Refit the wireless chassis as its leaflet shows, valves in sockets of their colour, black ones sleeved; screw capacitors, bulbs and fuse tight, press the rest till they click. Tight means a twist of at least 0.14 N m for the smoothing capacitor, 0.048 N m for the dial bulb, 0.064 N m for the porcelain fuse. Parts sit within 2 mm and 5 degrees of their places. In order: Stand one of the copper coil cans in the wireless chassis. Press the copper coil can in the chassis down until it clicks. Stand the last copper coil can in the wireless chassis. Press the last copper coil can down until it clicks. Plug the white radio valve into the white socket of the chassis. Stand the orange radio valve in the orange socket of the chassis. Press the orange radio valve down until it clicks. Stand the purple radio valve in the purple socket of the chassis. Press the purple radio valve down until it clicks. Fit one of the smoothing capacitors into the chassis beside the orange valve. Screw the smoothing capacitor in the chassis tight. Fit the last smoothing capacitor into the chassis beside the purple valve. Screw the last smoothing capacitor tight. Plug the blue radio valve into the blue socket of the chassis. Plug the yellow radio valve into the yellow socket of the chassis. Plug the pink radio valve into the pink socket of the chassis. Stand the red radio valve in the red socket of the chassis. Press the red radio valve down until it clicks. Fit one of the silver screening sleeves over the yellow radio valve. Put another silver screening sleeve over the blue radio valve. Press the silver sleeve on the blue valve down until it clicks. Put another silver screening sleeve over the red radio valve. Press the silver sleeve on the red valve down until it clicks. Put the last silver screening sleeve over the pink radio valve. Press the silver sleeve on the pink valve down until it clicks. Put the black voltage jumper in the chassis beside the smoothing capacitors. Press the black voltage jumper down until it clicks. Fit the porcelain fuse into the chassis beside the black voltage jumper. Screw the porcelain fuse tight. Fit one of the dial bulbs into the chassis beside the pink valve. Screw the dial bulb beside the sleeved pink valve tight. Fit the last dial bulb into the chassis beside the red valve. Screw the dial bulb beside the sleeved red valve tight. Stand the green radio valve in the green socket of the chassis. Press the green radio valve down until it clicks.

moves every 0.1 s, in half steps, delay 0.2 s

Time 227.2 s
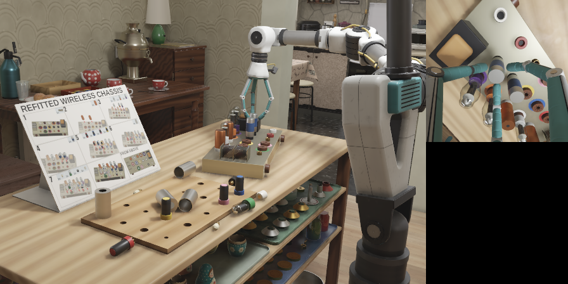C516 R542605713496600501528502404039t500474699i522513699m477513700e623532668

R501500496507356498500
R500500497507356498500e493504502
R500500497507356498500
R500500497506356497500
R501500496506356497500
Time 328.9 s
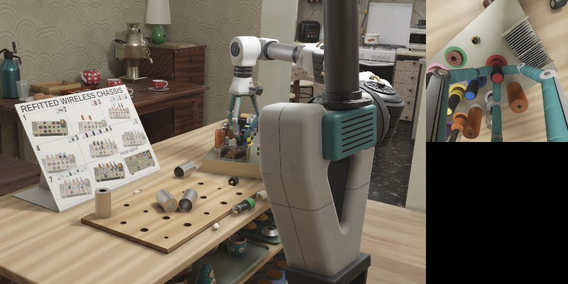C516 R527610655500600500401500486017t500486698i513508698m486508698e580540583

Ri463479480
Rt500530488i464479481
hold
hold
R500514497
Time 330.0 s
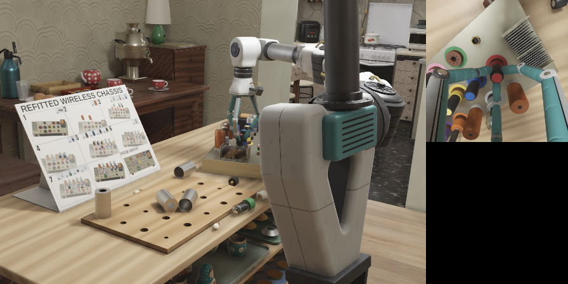C516 R527610656500600500401500486017t500485697i513507698m486507698e580540583

hold
hold
R500496494
R500500494t500523492i472484487m528484487
Rt500508498i490494497m510494497
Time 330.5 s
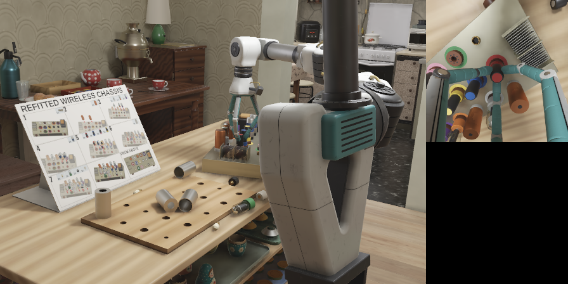C516 R527610656500600500401500486017t500485698i513507698m486507698e581540583

Rt500499500i501500500m499500500
R500502494i501501500m499501500
Rt500499499i501501499m499501499
Rt500499500i501501500m499501500
Rt500498500i502502500m498502500
hold
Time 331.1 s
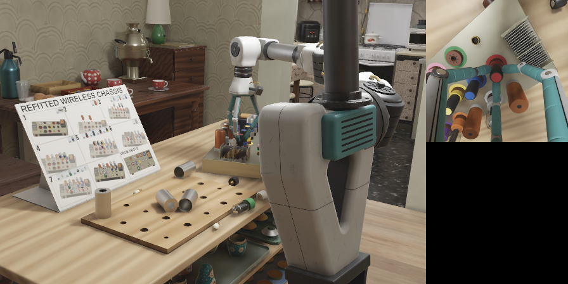C516 R527610655500600500401500486023t500482698i515508698m484508698e581540583

R501498496t500499499m499501500
R501486496t500499500i502501500m499501500
R501472496t500498501i503501501m499501501
R501454496i503502501m498502501
R501444496t500498501
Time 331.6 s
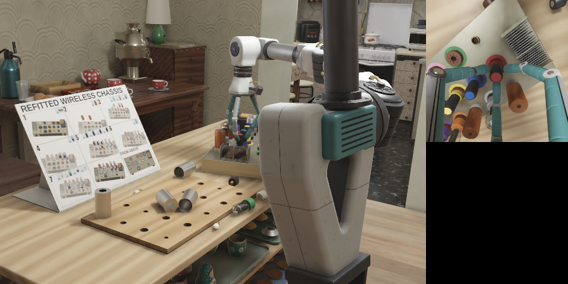C516 R527609655500600500401500486029t500479698i518510699m482510699e580539583

R501444496
R501454496
R501470496t500499500
hold
hold
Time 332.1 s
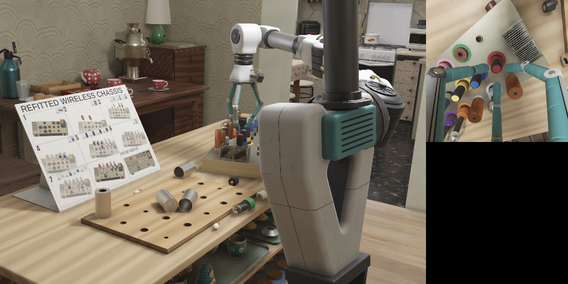C516 R527599655500600500401500486033t500477699i520512699m480511699e579535582

hold
hold
B501497500
B502487500
B505473500
B507459500
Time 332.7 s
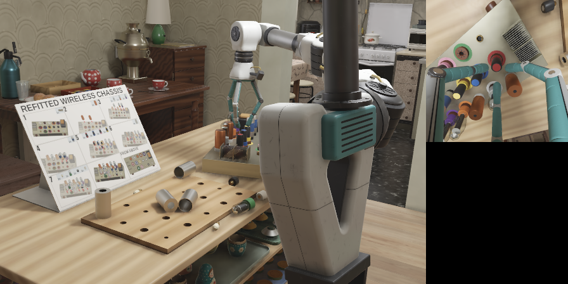C516 R527598656500600500401500486033t500477699i520512699m480511699e579535582

B509449500
B509445500
B509448500
B508455500
B507465500
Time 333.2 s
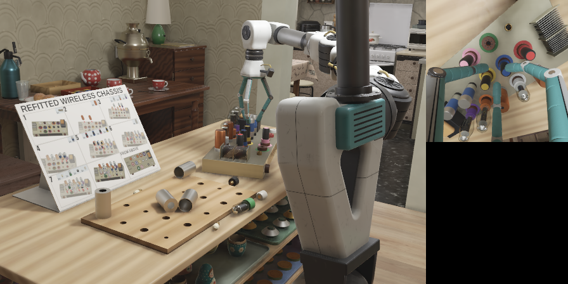C516 R540599677500600499401500486033t500477699i520512699m480511699e593535605

B504478500
hold
hold
hold
hold
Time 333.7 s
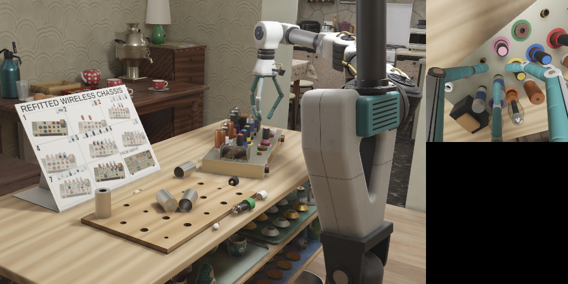C516 R547599688500600499401500486033t500477699i520512699m480511699e599534614

hold
hold
hold
hold
hold
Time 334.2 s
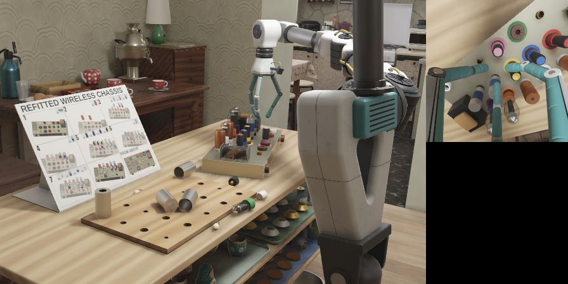C516 R547598687500600500401500486033t500477699i520512699m480511699e599535614

hold
R491492481
R478486464500498500500
R456482436500494500500
R436484410500490500500t500499500i501501500m499501500
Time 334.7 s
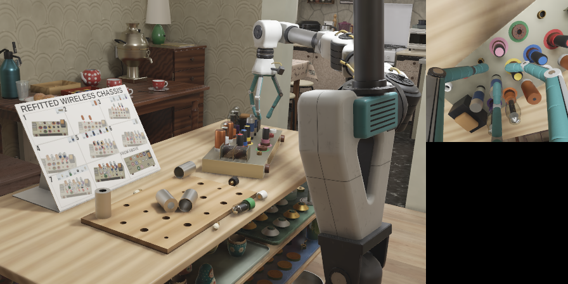C516 R547598687500600500401500486033t500477699i520512699m480511699e599535614

R418490385500482500500
R407496370500472500500t500499500i502501500m498501500
R401500362500460500500
R397502358499452501500t500499500
R398504356499446501500i501500500e467488500
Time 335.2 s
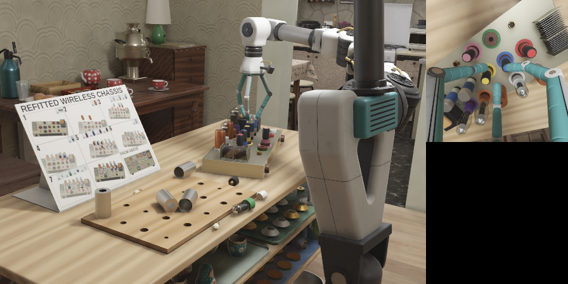C516 R532596668500600500403501475036t500476699i521513699m479512699e603532613

R398506356497442500500t500498500i501501500m499501500
R398506356499442501500
R398506356499442501500t500498500i502501500m498501500
R396508358499442501500
R396508358500442500500t500498500m498501500e417488490
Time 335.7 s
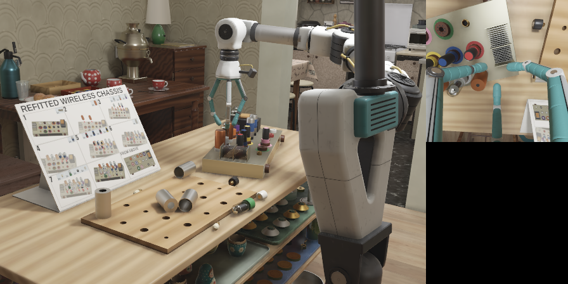C516 R511596639500600501420500440040t500473699i523513699m477513699e595530613

R396508358500440500500t500499500
R396506358500440500500t500499500i501501500
R398508359499442501500
R398510356497442500500t500498500i502501500m499501500
R398512359499442501500
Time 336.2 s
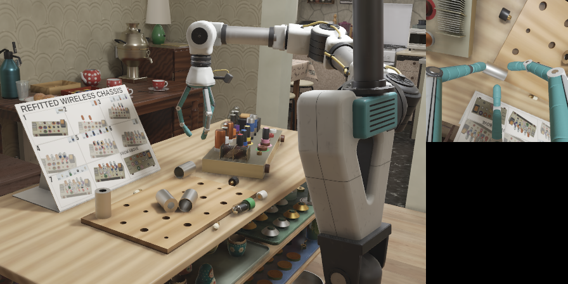C516 R490598611500600501451501413044t500471699i524514699m475514700e576528610

R396512358500442500500m498501500
R398514359500442500500e385498448
R398514356500442500500t500499500i501501500
R398516359499442501500
R398520359499444501500
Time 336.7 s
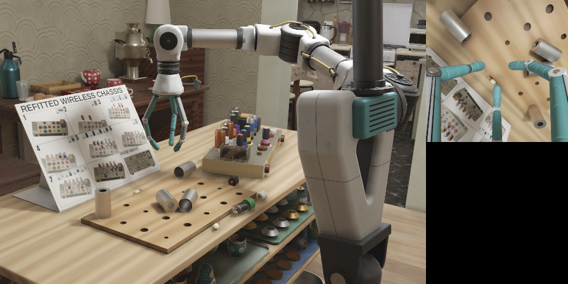C516 R469600583501600500489500401048t500470699i526515699m473515700e553528601

R399522361499452501500
R401522362501460501500t500499500i501500500m499501500
R409524372501470501500
R419524387500480503500
R439524412500488503500
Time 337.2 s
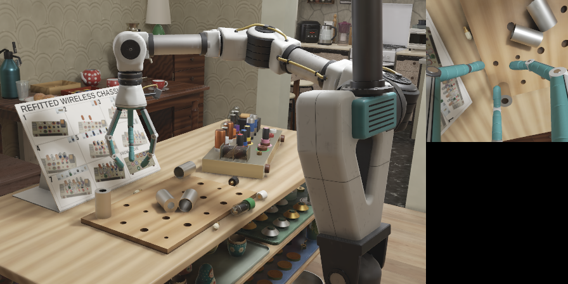C516 R448604556501600500524500403050t500468699i527516699m473516700e529532583

R454522437
R474516463
hold
hold
hold
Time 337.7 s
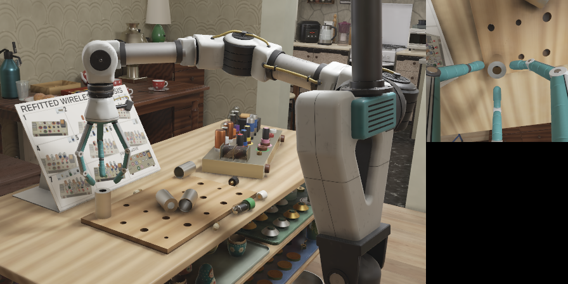C516 R437608541500600500531500405051t500468699i528516699m472516700e520535573

hold
hold
hold
R503502500
hold
hold
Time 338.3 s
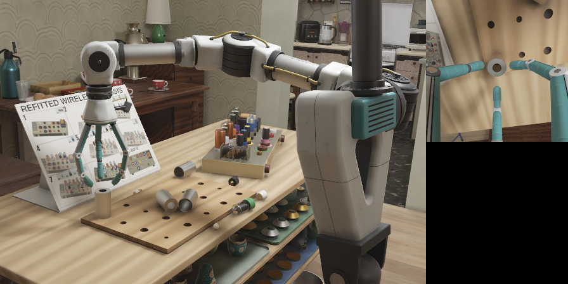C516 R437608541500600500531500405051t500468699i528516699m472516700e520535573

R501502499
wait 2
R500516497
R501530496
R501542496
R501544496
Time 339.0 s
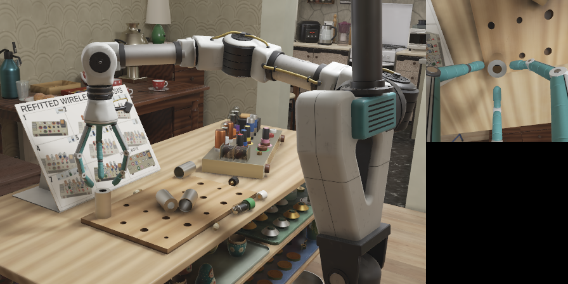C516 R437610541500600500531500405051t500468699i528516699m472516700e520535574

R503540497
R501532499t500503500i498499500m502498500
R501520499t500505500i496498500m504497500
R500512497m504497500
Rt500505500i496498500m505498500
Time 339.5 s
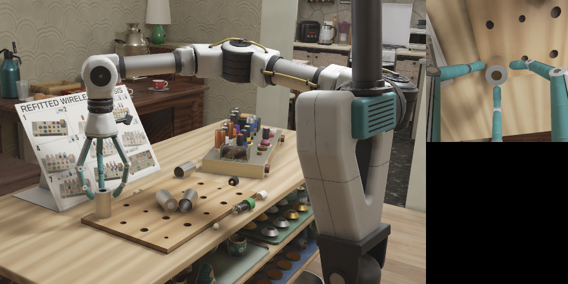C516 R437617541500600500531500405046t500471699i526515699m474515700e520539574

Rt500501500i498499500m502499500
Rt500509498i488493497m512493497
Rt500502500i498499500m502499500
Rt500507498i492495497m509495497
Rt500516495i481489493m519489493
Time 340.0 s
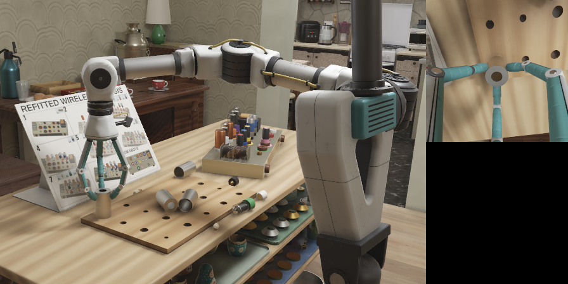C516 R437617541500600500531500405036t500475699i521512699m479512699e520539574

Rt500520493i475485490m525485490
R501498499t500518495i477487492m523486492
R501488499t500516496i478486492m522487492
R501478499
R500472497t500515496i480487493m520488493
R500474497t500515496i481488493m519489493
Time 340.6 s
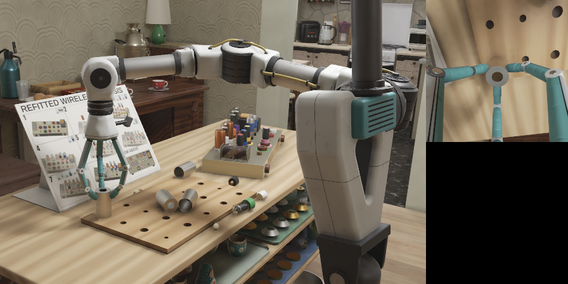C516 R437616541500600500531500405033t500477698i520512699m481512699e520539574

R501470499t500514496i482489493m518489493
R506464505t500513496i482489494m518489494
R520446526m517489494
R536432549t500514496m518489493
R558428582i481488493
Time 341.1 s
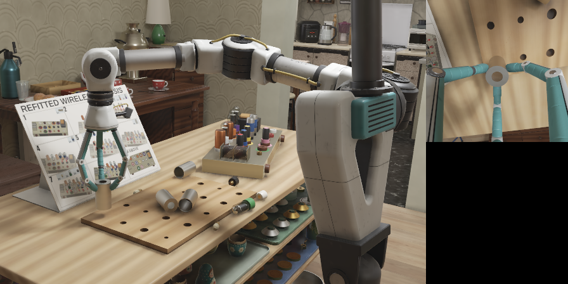C516 R438610542500600500531500405033t500477698i520512699m481511699e522535575

R576432609
R587446627
R593456635t500515496i480488493m519489493e605472584
R596468638500500497500
R598472639
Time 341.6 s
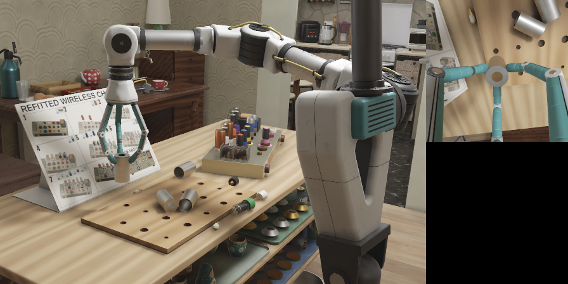C516 R450597561499600500531500405033t500477698i520512699m481511699e538528591

R598478639
R598480639
R598482639
R598484639
R598486639t500514496i481488493
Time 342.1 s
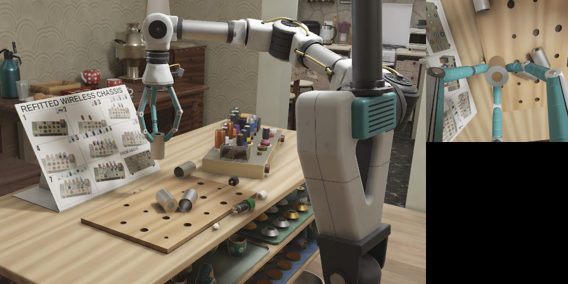C516 R470591590500600500531500405033t500477698i520512699m481512699e560527604

R596488641e592504529
R598488639e586504524
R599488641e580502519
R598488639e570506515
R596488641e564506509
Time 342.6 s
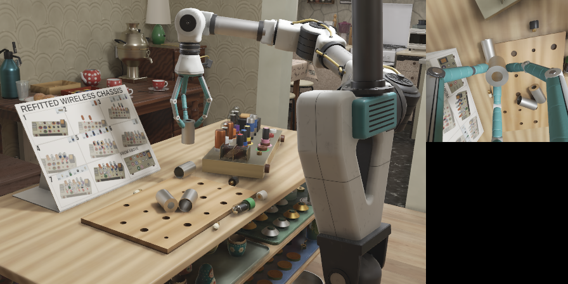C516 R490589619500600500531500405033t500477698i520512699m481512699e580528611

R598490639e553506507
R599492641e540506506
R599492641e529504504
R598490639e516502501
R598492639
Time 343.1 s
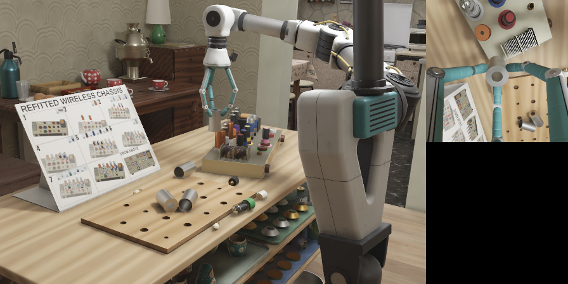C516 R509586648500600499531499405033t500477698i520512699m481512699e591529613

R595494637
R588504623
R575512605
R555522574
R536528546
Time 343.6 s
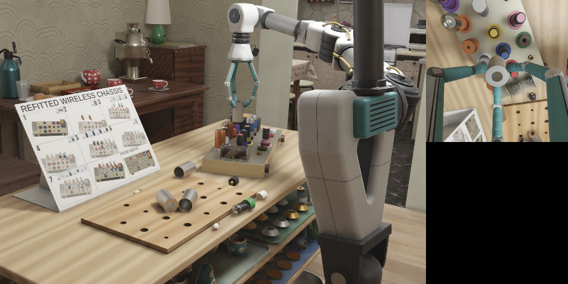C516 R528586676500600499531499405033t500477698i520512699m481512699e589531613

R518524522
hold
hold
hold
hold
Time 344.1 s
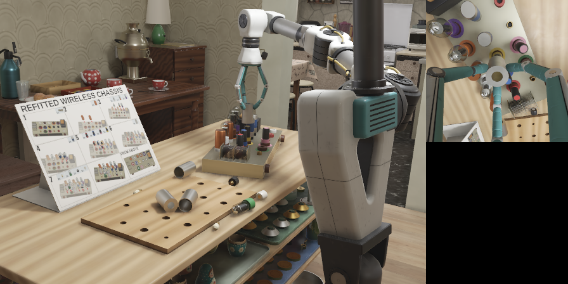C516 R534590685500600500531500405033t500477698i520512699m481512699e586533613

R503502494
hold
R502508491
R502516491
R502526491499500499500
R502532491
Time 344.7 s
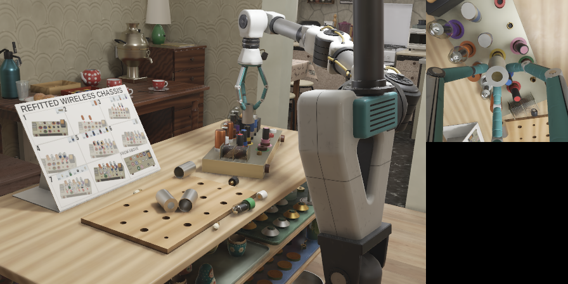C516 R534590685500600500531500405033t500477698i520512699m481512699e587533613

R501538493
R501540493
R501540496
R501540496
R501542496
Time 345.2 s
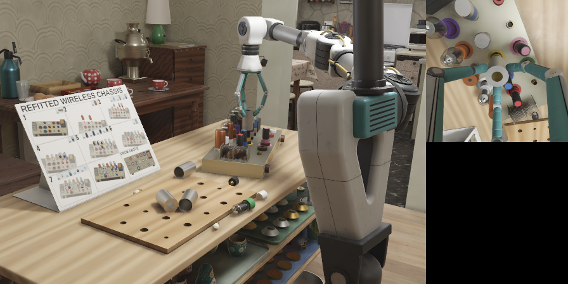C516 R534597685501600499531499405033t500477698i520512699m481512699e589536614

R501540496t500518495i476485490m523486491
R501542496t500528490i463478482m536479483
R501540493t500530489i462477481m538478482
R500536494i462476481m538478481
R501532496
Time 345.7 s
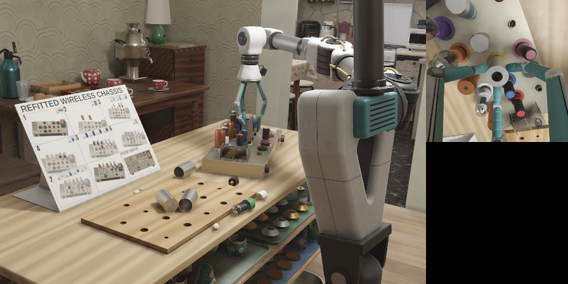C516 R534606685501600499531499405032t500477698i520512698m481511699e590540614

R501530496
R501530496
R503532497
Rt500530489i461478482
hold
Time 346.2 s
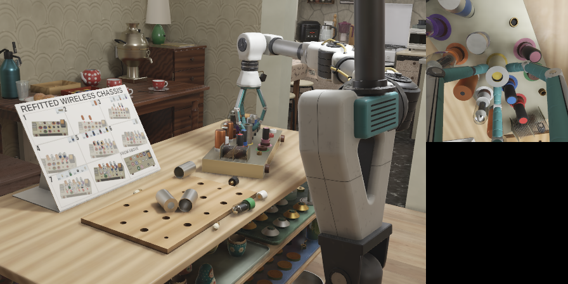C516 R534609684500600500531500405032t500478698i520511698m482511698e590542615

hold
hold
hold
R503514497
R503506497
R504498498
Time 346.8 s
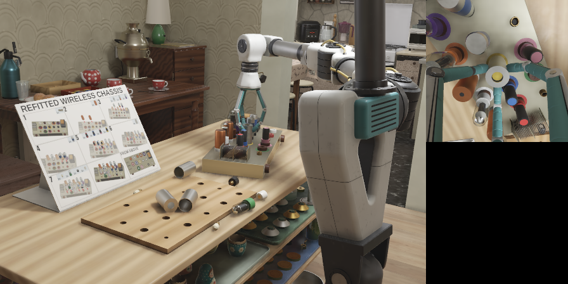C516 R534610684500600500531500405031t500477698i520512698m483511697e590542615

R503492497500500500500
R504490496
hold
hold
hold
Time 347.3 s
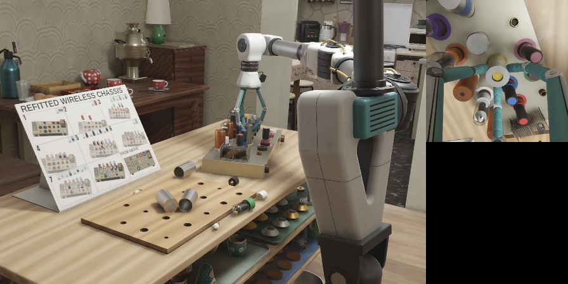C516 R534609685501600499531499405031t500478698i520513699m483511698e591542615

R504498496t500527491i465478484m533480485
R504502496t500520494i475484490m524485491
Rt500507498i491494497m508495497
Rt500499500i500501500m500501500
Rt500499500i501501500m499501500
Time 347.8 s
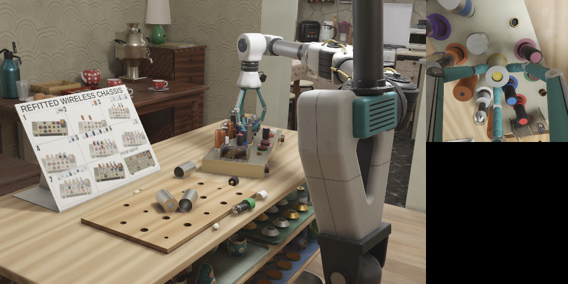C516 R534609684500600499531499405033t500477698i520513699m482511698e591542615

R501502496t500499500i501501500m499501500
Rt500499500i502501500m499501500
Rt500497500i503502500m498501500
Rm498501500
Ri502501500m498501500
Rt500499500i502500500m497502500
R501496496t500498501m496501501
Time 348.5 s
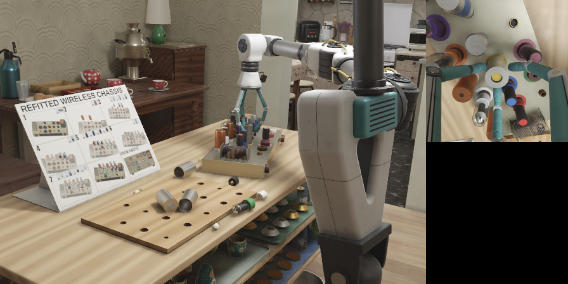C516 R534610685501600499531499405043t500472698i524516699m478514698e591542615

R501480496t500498501i502500500m497501501
R500462494t500498501
R489450482500498500500m499501500
R480448466499494501500t500499500i501500500m498501500
R466454448497480503500t500499500
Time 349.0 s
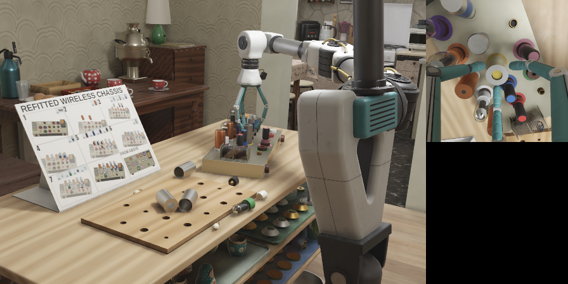C516 R534605684500600499531499405048t500469699i527516699m474515699e591540614

R460462437495466509500t500498500i501501500
R456472433492450512500t500499500
R456478436491438516500t500499500i501501500m499500500
R459484438491432519500
R462488441494428522500t500499500i502501500m499501500
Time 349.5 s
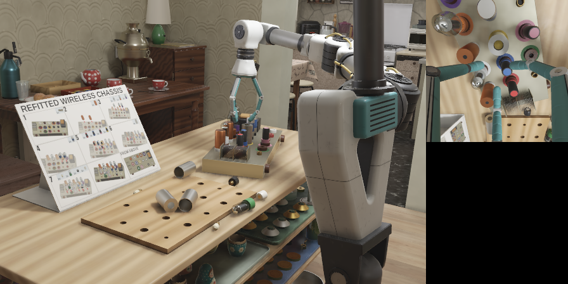C516 R526598673496600496553499415051t500468699i528516699m472516699e594537614

R463492442495428523500t500499500e511506502
R463494442497426524500t500498500m499501500
R463496442498428526500t500499500
R463498442499428528500t500499500m499501500
R465502444500428530500
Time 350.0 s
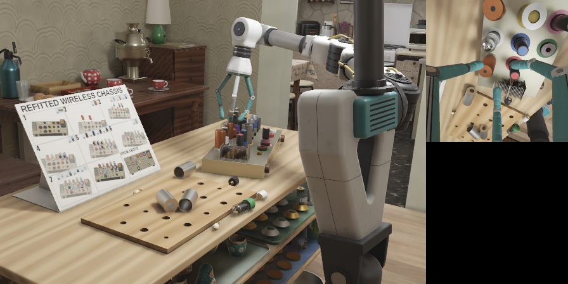C516 R517595661484598487587508452055t500466699i529517699m471517699e598539615

R462504444503428530500t500499500i501500500m498501500
R462508444504430531500
R462510444506432532500t500498500i502501500
R463514445507432534500t500499500
R463518445509432535500t500499500m499500500
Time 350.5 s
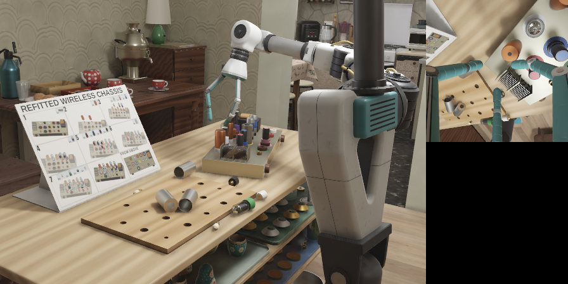C516 R509596650473594479596527499058t500465699i530517699m469518699e601544615

R465524447512432535500t500499500
R465526447513434536500i501501500m499501500
R466530448515434537500e514530499
R465532449515436540500t500499500m499501500
R468538449516438542500
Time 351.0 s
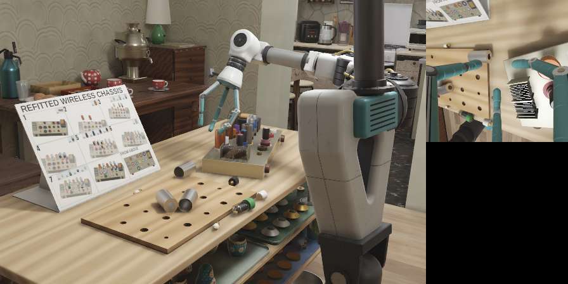C516 R500600639463588471576547545061t500463699i532519699m468519699e604550615

R466542451518440540500
R466548448517446537500
R462550447516454533500
R465550449511468524500
R472546459508480515500
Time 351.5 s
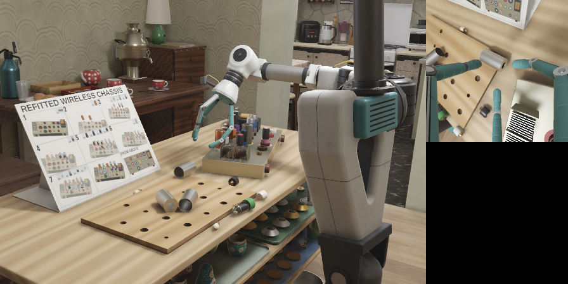C516 R493608629454581464538555574062t500463699i532519699m468519699e606558615

R482532473
hold
hold
hold
hold
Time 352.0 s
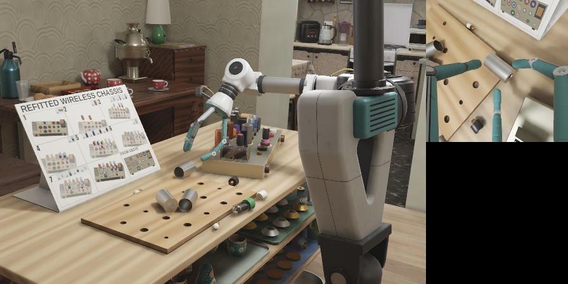C516 R489614624452579462527555579062t500463699i532519699m468519699e606562615

R496506499495500493500
R490514499491500486500
R484520499485500478500
R483522501483498474500
R484522499482498473500
R486522498484498472500
